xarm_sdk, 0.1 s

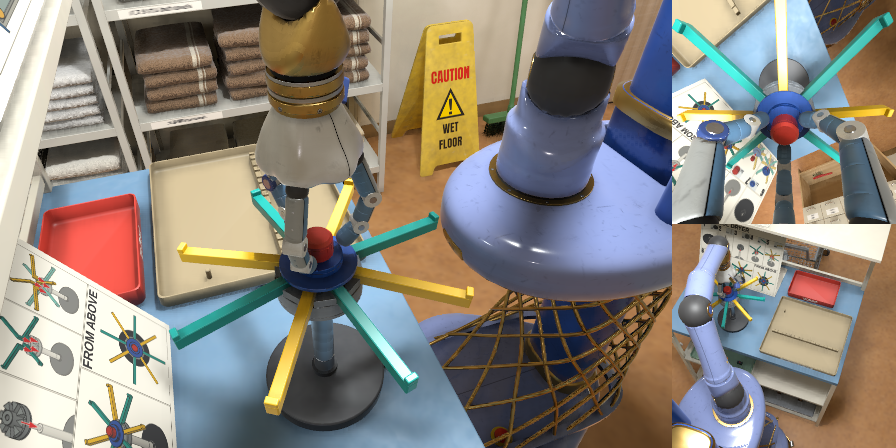R 481 177 241, 0 0 -100, -45 89 0, 41, tips 0 -28 146, 24 14 146, -25 15 146. Base. Camera 574 536 585, -23 -72 -66, -95 32 -2
arm.set_servo_cartesian([481.5, 176.8, 241.4, -180.0, -0.2, -153.5])
arm.set_gripper_position(242)
arm.move_thumb(0.0, -27.9, 146.4)
arm.move_index(24.2, 14.1, 146.4)
arm.move_middle(-24.9, 14.6, 146.4)
base.move(0.0, 0.0, 0.0)

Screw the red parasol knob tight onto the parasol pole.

arm.set_servo_cartesian([480.6, 178.0, 242.1, -180.3, -0.2, -123.9])
arm.set_gripper_position(245)
arm.move_thumb(0.0, -27.8, 146.4)
arm.move_index(24.4, 14.1, 146.4)
arm.move_middle(-24.7, 14.5, 146.4)
